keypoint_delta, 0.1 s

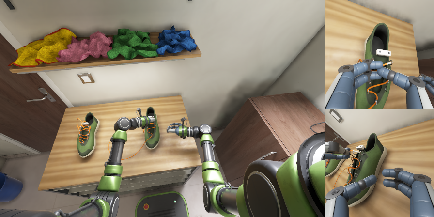R 45 808 452, -67 50 55, 74 42 53, 11, tips 0 -15 129, 12 14 130, -12 13 131. L -93 778 478, 22 81 55, 95 -30 6, 0, tips 0 3 128, 12 -2 130, -12 -1 130. Base. Camera 1785, 0 80 60, 100 0 0

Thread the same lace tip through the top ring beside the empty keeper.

R500500500496498498503502502t500500500i500500500m500500500 L505505502t500490493i500510494m500508495 B500500500
